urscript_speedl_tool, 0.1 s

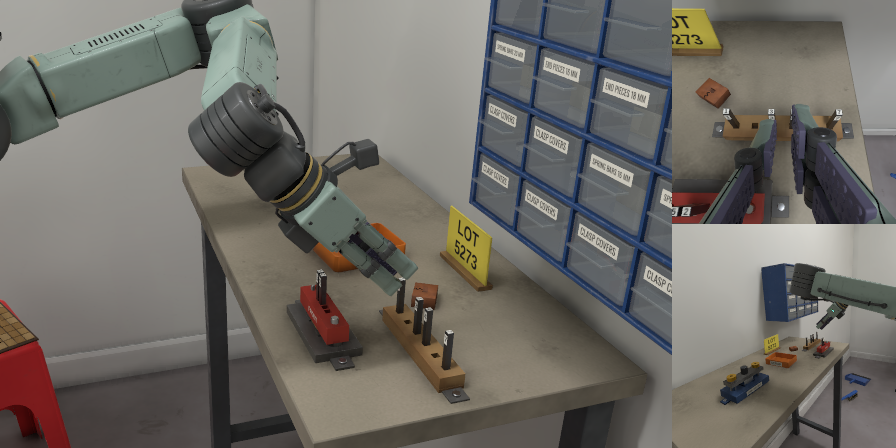R 72 385 761, 66 71 24, 34 0 -94, 13. Base. Camera 508, 1 40 92, 100 -3 0

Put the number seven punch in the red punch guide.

speedl(in_tool([0.055, 0.156, 0.089, 0.02, 0.04, 0.00]), a=5)
rq_move(228)
set_base([0.000, 0.000, 0.00])
